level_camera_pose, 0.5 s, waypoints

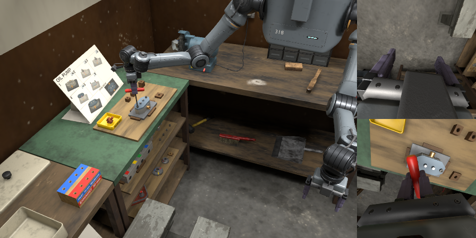R -270 863 1310, 0 100 0, -8 0 100, 18. L 444 882 617, 0 100 0, -85 0 52, 94. Base. Camera 1044, -3 63 78, 100 5 0
R432716578500600500492500600018 L611721404500600500415500552094 B500500500

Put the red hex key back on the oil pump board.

R432714578500600500476500597000
